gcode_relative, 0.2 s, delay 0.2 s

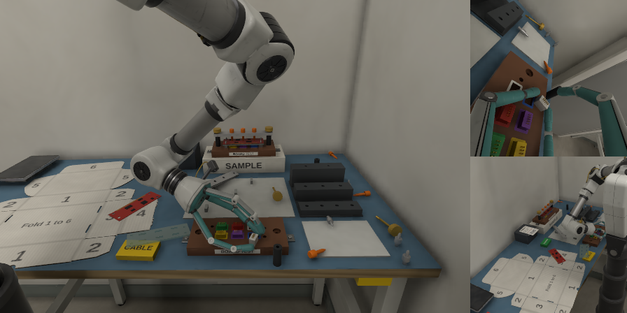R 236 -418 42, -29 -85 -43, -93 14 35, 36, tips 0 -25 199, 21 12 199, -22 12 200. Base. Camera -220 -435 435, 91 11 -41, 10 -99 -4

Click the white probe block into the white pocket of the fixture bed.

G91 G1 X0.6 Y0.2 Z10.4 A6.6 B-1.2 C0.5 S28.8
M100 (thumb) 0.0 -0.1 -0.2
M100 (index) 0.2 -0.5 -0.2
M100 (middle) 0.6 -0.6 0.6
